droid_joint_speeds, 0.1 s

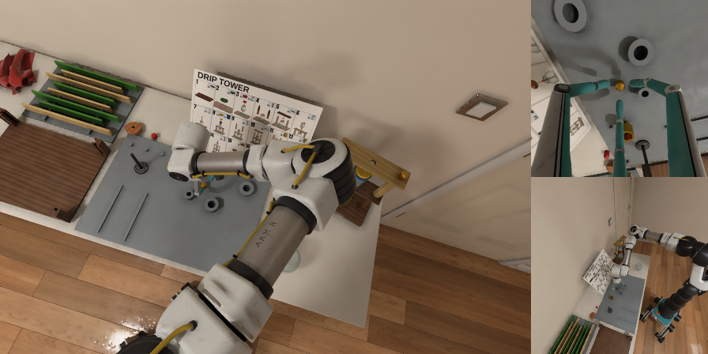R joints 67 85 -103 113 71 -58 -38, 381 -503 54, 0 0 -100, 31 95 0, 43, tips 0 -28 199, 24 14 199, -24 14 199. Torso joints 451. Base. Camera 44 -344 1001, 20 -33 -92, -69 -72 10

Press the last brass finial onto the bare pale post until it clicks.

[-0.08, -0.07, -0.03, -0.08, -0.05, 0.10, 0.03, 0.75, 0.000, 0.000, 0.000, 0.000, 0.000, 0.000, 0.000, 0.000, 0.000, 0.000, 0.000, 0.000, 0.00]
